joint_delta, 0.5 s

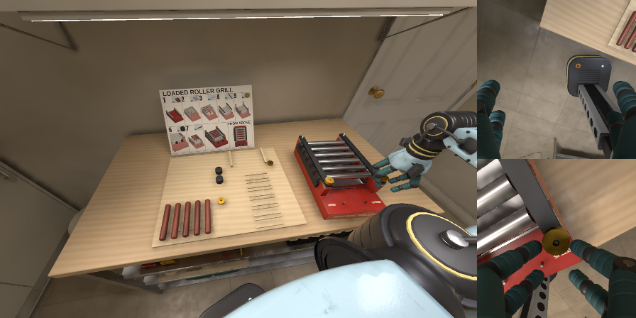R joints 90 133 -89 107 -90 90 -64, 164 -617 129, 0 0 -100, -79 -62 0, 28, tips 18 -22 131, 19 22 131, -19 21 131, -19 -22 131. L joints 6 126 23 105 134 -104 116, 349 339 388, 0 0 -100, 0 -100 0, 112, tips 19 66 131, 19 -66 131, -19 -66 131, -19 66 131. Torso joints 718. Base. Head -28 46. Camera 122 -39 560, 61 -33 -72, -48 -88 0

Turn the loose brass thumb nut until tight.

R499491500483505500461499t500500500i500501500m500500500r500500500 B500500500
